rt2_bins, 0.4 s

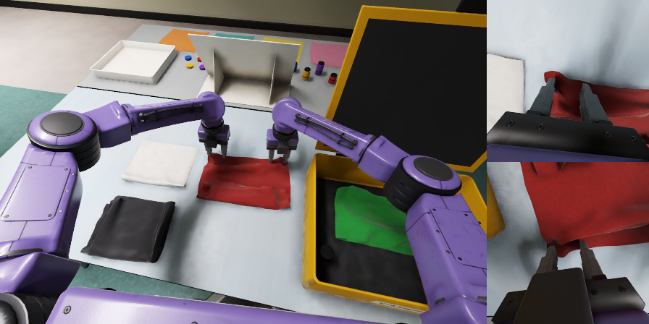R 590 -69 31, 0 0 -100, -7 100 0, 41. L 593 149 32, 0 0 -100, -5 -100 0, 44. Base. Head 6 54. Camera 123 7 645, 58 6 -81, 10 -100 0

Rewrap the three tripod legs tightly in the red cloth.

0 128 127 122 128 128 128 144 129 128 121 128 128 128 137 128 128 128 128 128
